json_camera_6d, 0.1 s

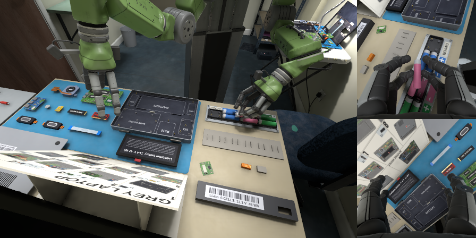R -211 -60 453, -17 78 60, -55 -58 60, 126, tips 18 -74 147, 18 74 147, -18 74 147, -18 -74 147. L 240 -29 617, -61 67 43, -15 -63 76, 23, tips 18 20 147, 18 -20 146, -18 -12 148, -18 18 148. Base. Camera 1337, 1 -64 -76
{"right": {"position": [-0.211, -0.060, 0.453], "rotation": [-0.818, 0.223, -0.531, -0.549, -0.579, 0.602], "gripper": 0.126, "thumb": [0.018, -0.074, 0.147], "index": [0.018, 0.074, 0.147], "middle": [-0.018, 0.074, 0.147], "ring": [-0.018, -0.074, 0.147]}, "left": {"position": [0.240, -0.029, 0.617], "rotation": [-0.779, -0.395, -0.487, -0.154, -0.633, 0.759], "gripper": 0.023, "thumb": [0.018, 0.020, 0.147], "index": [0.018, -0.020, 0.146], "middle": [-0.018, -0.012, 0.148], "ring": [-0.018, 0.018, 0.148]}, "base": [0.000, 0.000, 0.000]}

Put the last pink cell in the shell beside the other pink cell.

{"right": {"position": [-0.211, -0.059, 0.453], "rotation": [-0.818, 0.223, -0.531, -0.549, -0.580, 0.602], "gripper": 0.126, "thumb": [0.018, -0.074, 0.147], "index": [0.018, 0.074, 0.147], "middle": [-0.018, 0.074, 0.147], "ring": [-0.018, -0.074, 0.147]}, "left": {"position": [0.261, -0.039, 0.628], "rotation": [-0.774, -0.533, -0.341, 0.081, -0.617, 0.782], "gripper": 0.024, "thumb": [0.018, 0.020, 0.147], "index": [0.018, -0.020, 0.146], "middle": [-0.018, -0.003, 0.144], "ring": [-0.018, 0.009, 0.146]}, "base": [0.000, 0.000, 0.000]}
